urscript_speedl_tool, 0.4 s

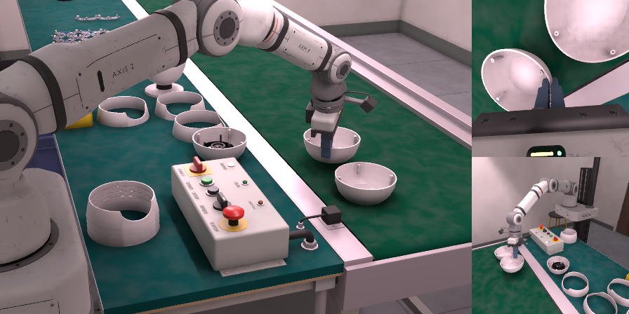R 210 648 1394, 7 97 22, -32 23 -92, 2. Camera 1468, 1 43 90, 100 -1 0

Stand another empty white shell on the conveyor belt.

speedl(in_tool([0.001, 0.002, 0.014, 0.00, 0.00, 0.00]), a=5)
rq_move(255)
